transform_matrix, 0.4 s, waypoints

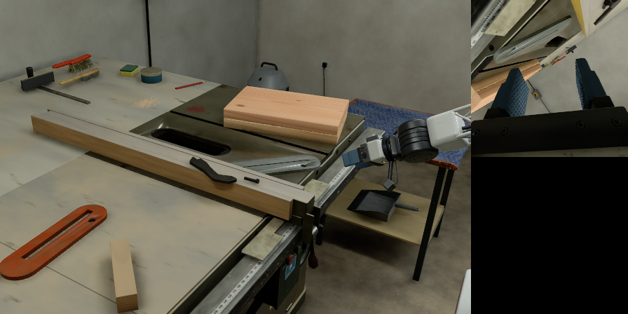R 530 11 1010, 84 2 -54, 26 86 44, 60. Camera 214 1275 1672, 43 -78 -46, -87 -49 2
matrix: -0.470 0.261 0.843 0.530 0.509 0.861 0.017 0.011 -0.721 0.437 -0.537 1.010; gripper: 0.060

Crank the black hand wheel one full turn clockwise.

matrix: -0.435 0.044 0.899 0.518 0.075 0.997 -0.012 -0.013 -0.897 0.062 -0.437 0.975
